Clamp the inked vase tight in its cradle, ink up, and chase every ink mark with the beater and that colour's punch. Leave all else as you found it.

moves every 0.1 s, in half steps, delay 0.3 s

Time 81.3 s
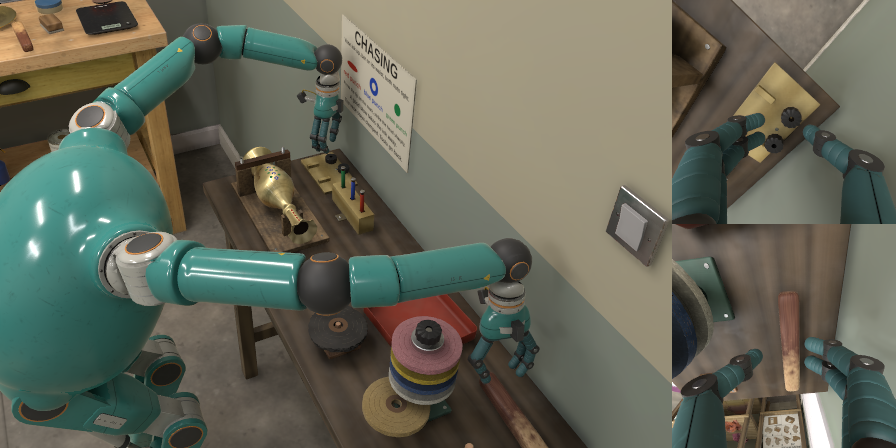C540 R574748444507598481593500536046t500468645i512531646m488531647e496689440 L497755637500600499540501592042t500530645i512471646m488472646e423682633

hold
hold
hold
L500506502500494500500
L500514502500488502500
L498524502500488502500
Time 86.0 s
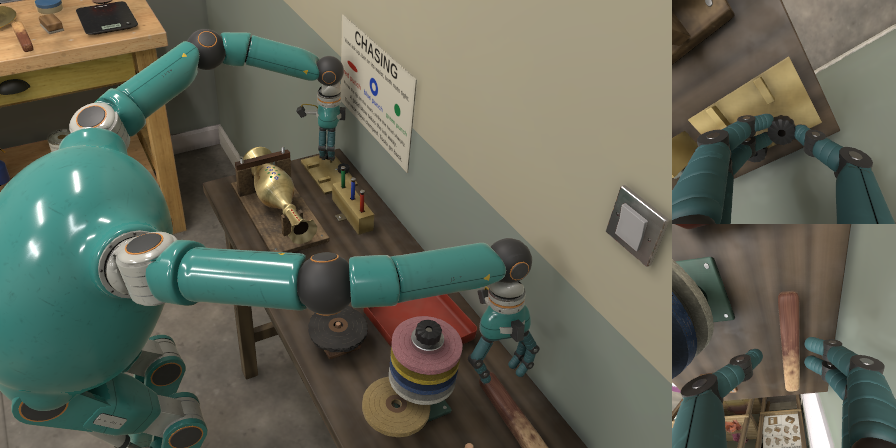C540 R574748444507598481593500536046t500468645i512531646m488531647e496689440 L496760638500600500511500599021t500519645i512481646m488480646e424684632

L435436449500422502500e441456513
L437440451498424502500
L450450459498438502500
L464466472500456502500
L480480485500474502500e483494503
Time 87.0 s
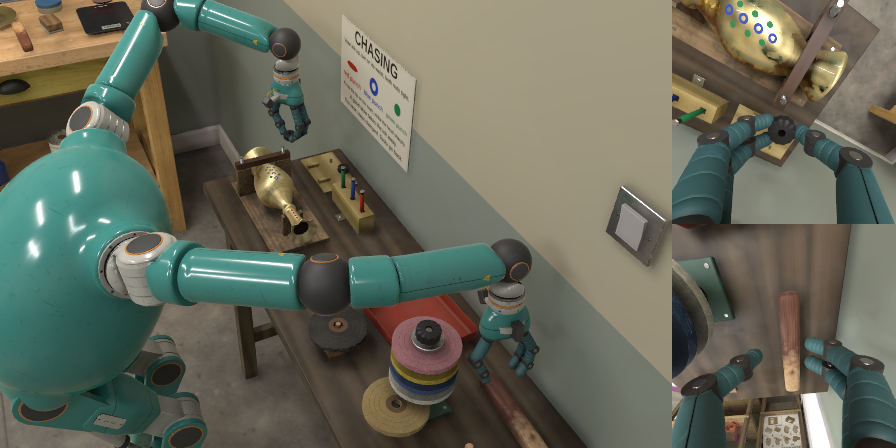C540 R574748444507598481593500536046t500468645i512531646m488531647e496689440 L472735618500600500422500562021t500519645i512481646m488480646e401664637

L492504489
L483506479
L480506474
L481506477
L488504486
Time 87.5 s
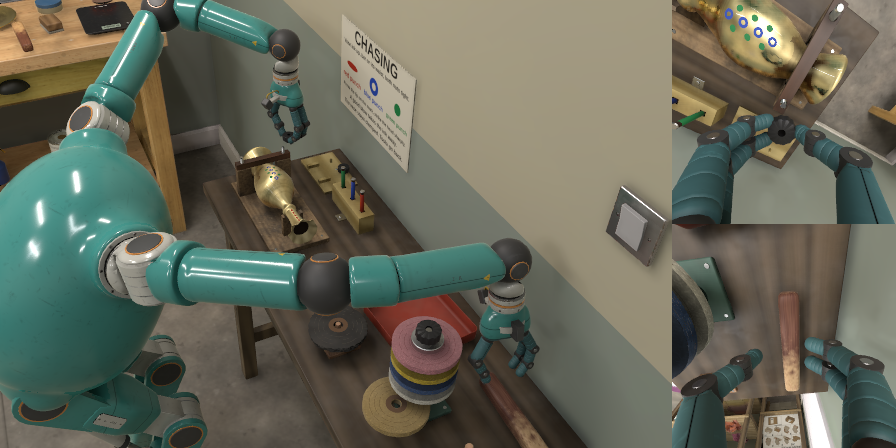C540 R574748444507598481593500536046t500468645i512531646m488531647e496689440 L471735617499600500422500563021t500519645i512481646m488480646e401664637

hold
hold
hold
L500502500
L500504500
L500506500
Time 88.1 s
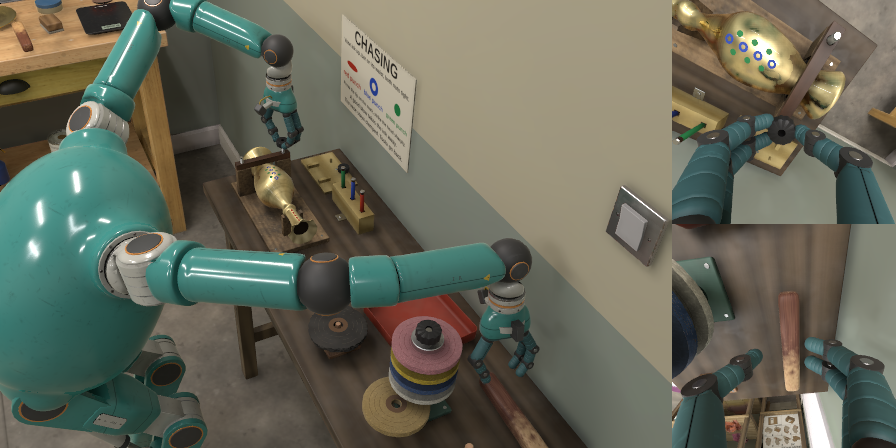C540 R574748444507598481593500536046t500468645i512531646m488531647e496689440 L468736613500600500422500563021t500519645i512481646m488480646e399664637

L500508500
L500510500
L500510500
L500510500
L500510500
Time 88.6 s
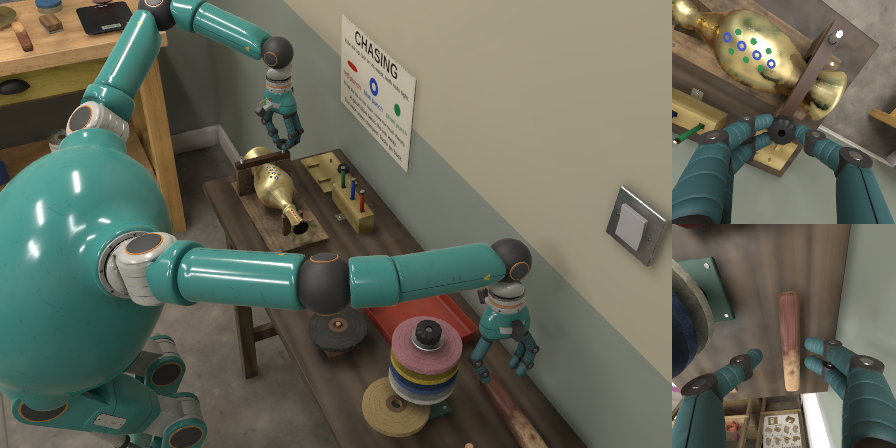C540 R574748444507598481593500536046t500468645i512531646m488531647e496689440 L468738613500600500422500563021t500519645i512481646m488480646e399664637

L500510500
L500510500
L500500500
hold
hold
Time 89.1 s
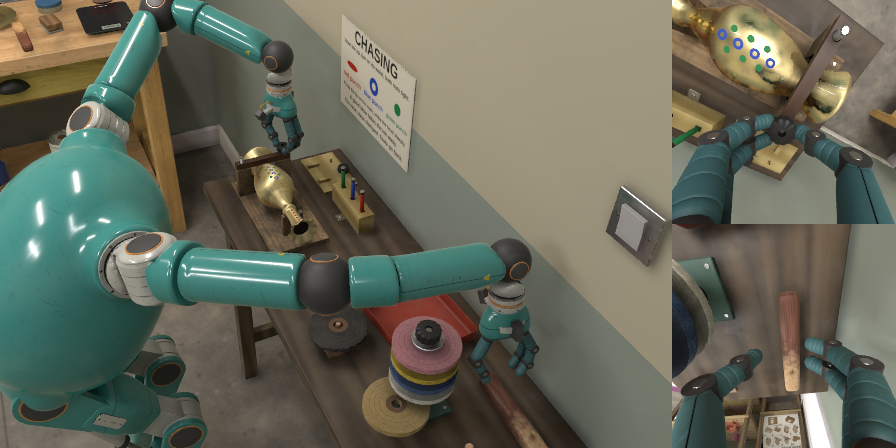C540 R574748444507598481593500536046t500468645i512531646m488531647e496689440 L468740613500600499422500563021t500519645i512481646m488481646e400665638

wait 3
L502500500500522500500
L502500500500550500500
L502500500502576500500
L502500500502596500500
L502500498500606500500e503510505
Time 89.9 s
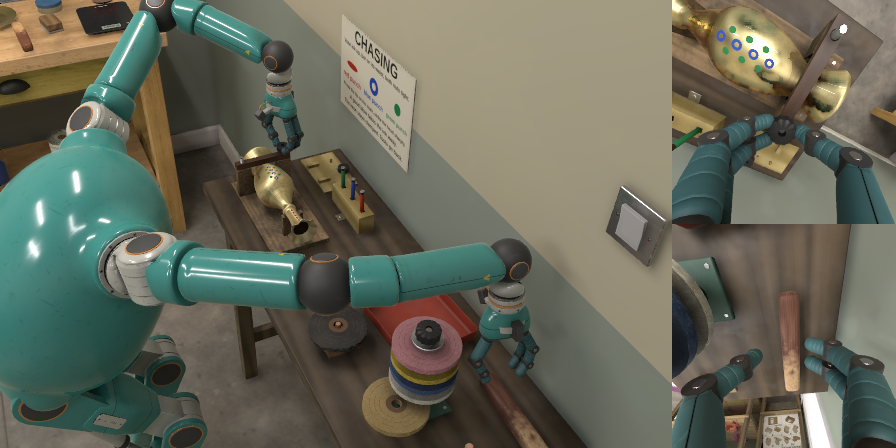C540 R574748444507598481593500536046t500468645i512531646m488531647e496689440 L468740613500600499426500567021t500519645i512481646m488481646e400665638

L502500498500608500500
L502500498500610500500
L502500498502610500500e504508503
L501500496502608500500
L501500496500608500500
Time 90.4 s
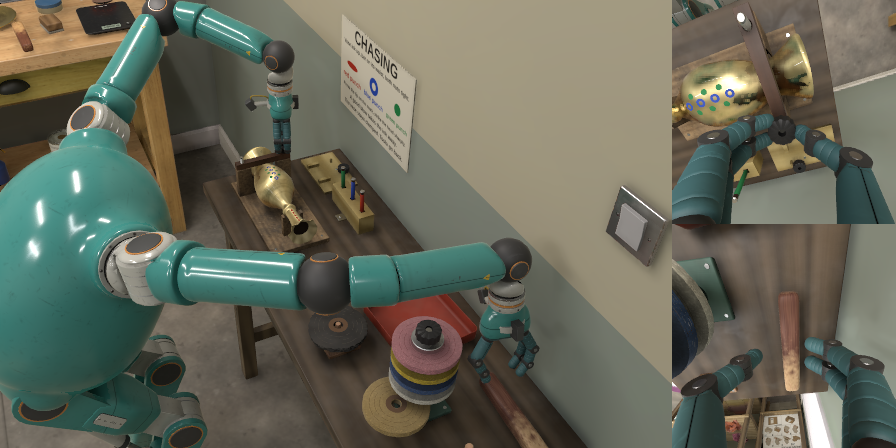C540 R574748444507598481593500536046t500468645i512531646m488531647e496689440 L468740613499600500503500600021t500519645i512481646m488481646e400669640

L501500496500608500500
L501500496500608500500e502506502
L499500496500610500500
L499500496500610498500
L498500498500608498500
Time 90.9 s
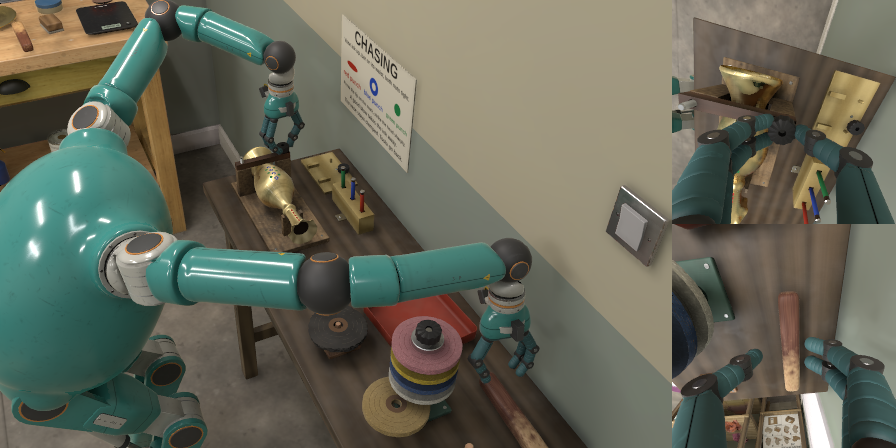C540 R574748444507598481593500536046t500468645i512531646m488531647e496689440 L469740613499600500586501551021t500519645i512481646m488481646e401672641

L496500497500608500500e499508504
L496500497500608500500
L496500497500608500500
L496500499500610500500
L496500499500610500500e497506504
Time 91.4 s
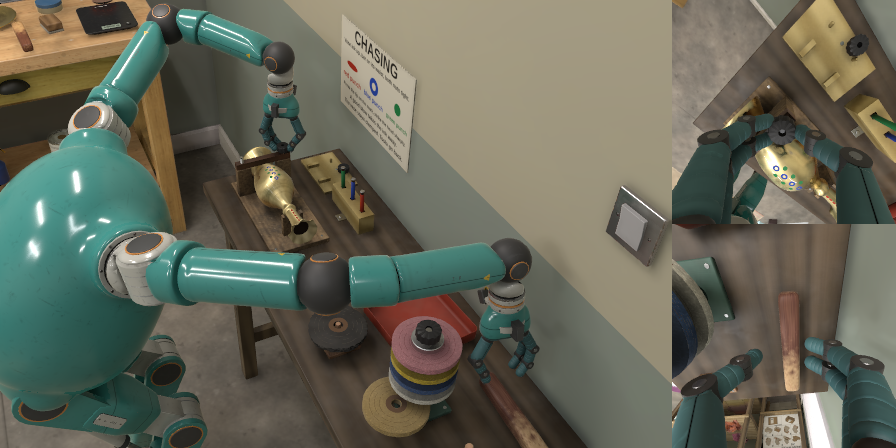C540 R574748444507598481593500536046t500468645i512531646m488531647e496689440 L469740612500600501589500454021t500519645i512481646m488481646e401675642

L496500499500608500500
L496500501500608500500
L496500501500608500500e493510507
L496500501500608500500
L497500504500608500500
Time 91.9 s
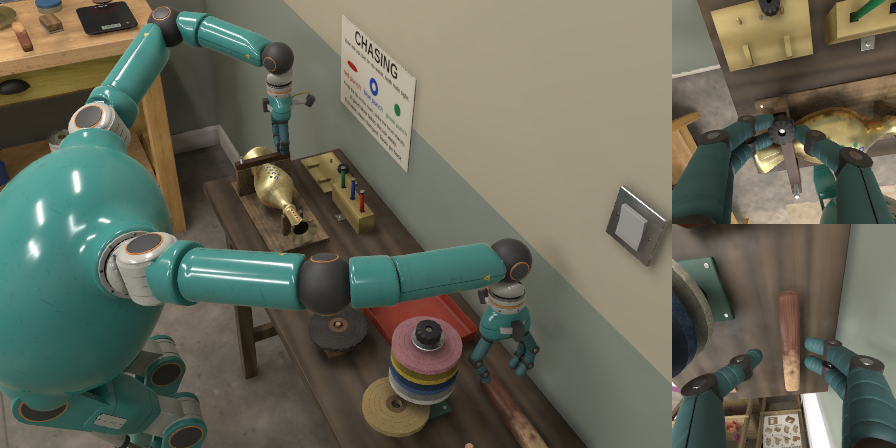C540 R574748444507598481593500536046t500468645i512531646m488531647e496689440 L468740612500600501509501400021t500519645i512481646m488481646e401677643

L497500504500608500500i500525489e497506504
L497500504500608500500
L499500504500608500500
L499500504500608500500e502510502
L499500504502602500500
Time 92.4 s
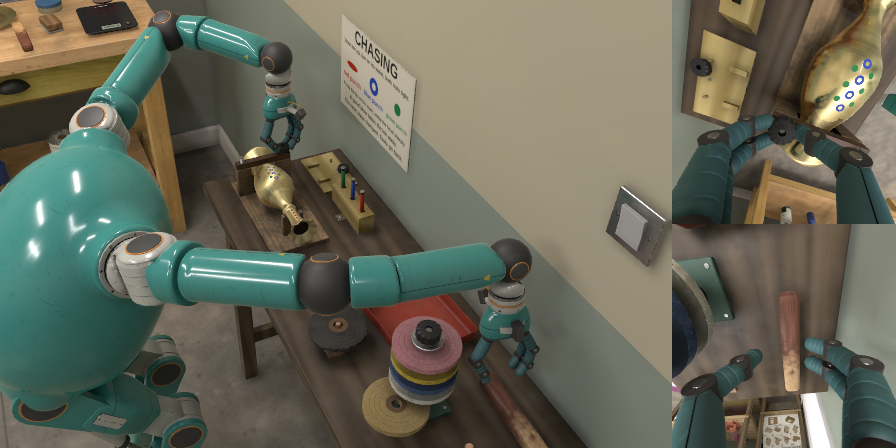C540 R574748444507598481593500536046t500468645i512531646m488531647e496689440 L468740612501600500421501439021t500519645i512481646m488481646e401680645

L500500502502564500500
L500500502500524500500
hold
hold
L500500502500498502500t500478490i500519493m500519493
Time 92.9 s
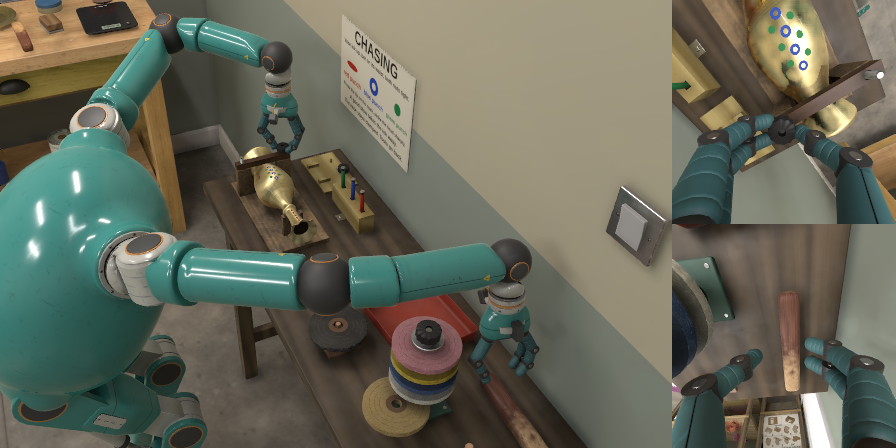C540 R574748444507598481593500536046t500468645i512531646m488531647e496689440 L468740612500600500402500522021t500519645i512481646m488481646e401682645

L500500502500494502500t500492497i500507498m500507498
L500500502500484500500t500501500i500499500m500499500
L500500502500470500500t500502500i500498500m500498500
L500502500500438500500t500503500i500497500m500497500e501490496
L500502500500408500500t500503500i500496500m500496500
